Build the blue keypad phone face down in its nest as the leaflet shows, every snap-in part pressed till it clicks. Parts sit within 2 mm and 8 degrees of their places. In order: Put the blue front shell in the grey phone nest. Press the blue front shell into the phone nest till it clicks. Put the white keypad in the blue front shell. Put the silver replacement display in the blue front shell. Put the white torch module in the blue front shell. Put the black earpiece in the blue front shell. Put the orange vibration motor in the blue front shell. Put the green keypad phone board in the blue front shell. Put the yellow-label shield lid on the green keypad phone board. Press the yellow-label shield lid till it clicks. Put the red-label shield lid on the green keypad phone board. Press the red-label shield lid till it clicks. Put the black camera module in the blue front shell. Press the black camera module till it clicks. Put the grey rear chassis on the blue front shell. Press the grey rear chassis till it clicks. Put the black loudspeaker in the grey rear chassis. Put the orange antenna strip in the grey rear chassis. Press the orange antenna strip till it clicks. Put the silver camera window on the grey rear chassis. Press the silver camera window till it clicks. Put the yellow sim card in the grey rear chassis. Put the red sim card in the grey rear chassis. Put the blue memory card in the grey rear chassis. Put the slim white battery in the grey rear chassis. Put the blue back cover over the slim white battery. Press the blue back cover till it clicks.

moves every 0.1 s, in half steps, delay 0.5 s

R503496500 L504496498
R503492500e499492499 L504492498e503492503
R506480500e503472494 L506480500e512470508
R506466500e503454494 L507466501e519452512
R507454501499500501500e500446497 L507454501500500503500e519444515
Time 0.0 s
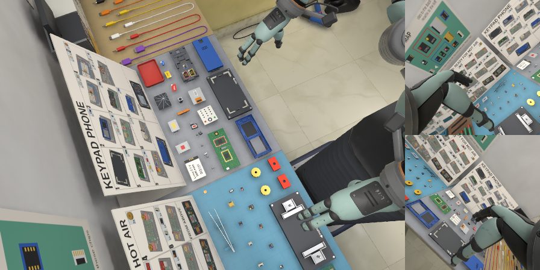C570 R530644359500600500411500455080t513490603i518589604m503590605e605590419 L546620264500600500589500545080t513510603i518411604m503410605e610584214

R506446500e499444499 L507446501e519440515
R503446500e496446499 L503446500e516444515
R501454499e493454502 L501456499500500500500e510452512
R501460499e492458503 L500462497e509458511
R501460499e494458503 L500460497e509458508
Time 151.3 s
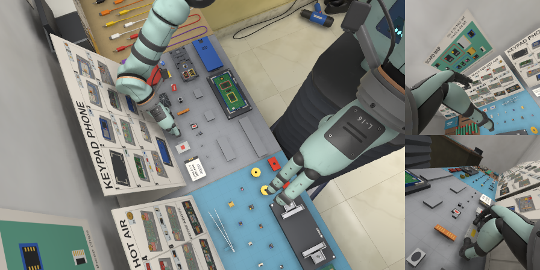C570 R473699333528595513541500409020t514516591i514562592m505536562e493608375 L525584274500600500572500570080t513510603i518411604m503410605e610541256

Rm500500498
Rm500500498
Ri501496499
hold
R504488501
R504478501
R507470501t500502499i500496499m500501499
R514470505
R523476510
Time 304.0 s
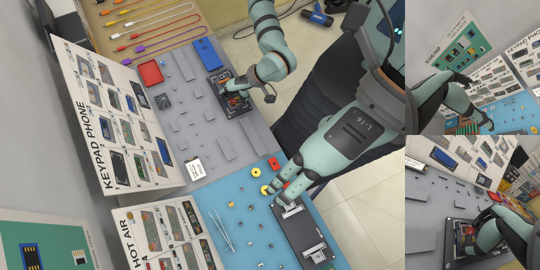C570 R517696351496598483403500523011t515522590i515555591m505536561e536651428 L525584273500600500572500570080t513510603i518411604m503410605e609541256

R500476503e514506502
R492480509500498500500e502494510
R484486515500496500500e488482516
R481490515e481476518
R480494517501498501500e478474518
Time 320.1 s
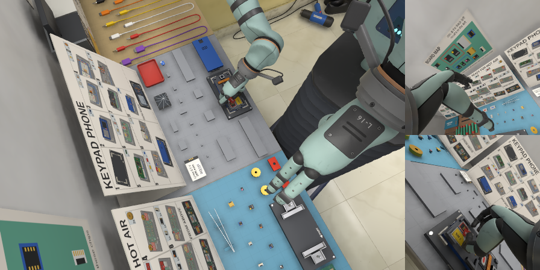C570 R514695352495600500416495446007t515525590i515554591m506536562e508621426 L525584274500600500572500570080t513510603i518411604m503410605e609541256

R504498501500488500500e493484499
R504498501500506500500
R503498500500522500500
R503498500501512501500
R504496501500494503500
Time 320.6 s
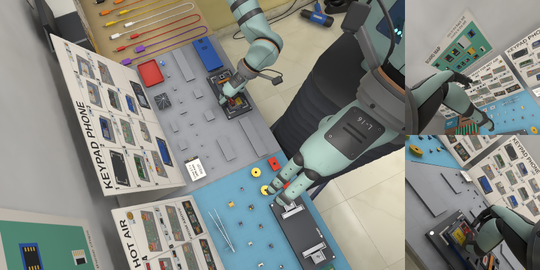C570 R514695352495600499416496445007t515525590i515554591m506536562e508621426 L525584274500600500572500570080t513510603i518411604m503410605e609541256

R502490504499490501500
R499486504
R497482506
R496484507
R499490504
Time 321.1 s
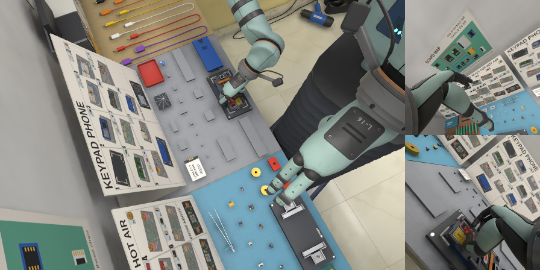C570 R515695352495600500414496449007t515526590i515554591m506536562e508622426 L525584273500600500572500570080t513510603i518411604m503410605e609541256

hold
hold
R501502501494492492500
R502506504486482482500
R502506507485478481500
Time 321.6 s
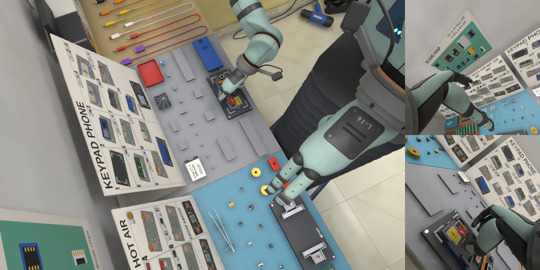C570 R513692353495600499416495446007t515525591i515554591m506536562e507618428 L525584274500600500572500570080t513510603i518411604m503410605e609541256

R502506507486480482500
R502504504491488489500
R501504501
R503504500
hold
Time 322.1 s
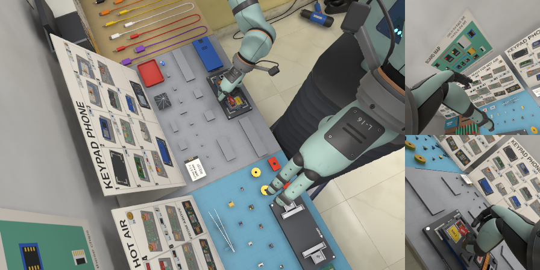C570 R514693354503600493421498439007t515525591i515554591m506536562e507613430 L525584273500600500572500570080t513510603i518411604m503410605e609541256

R503498500
Rt500502500i500498500
Rt500504500i500495500
hold
Ri501495500
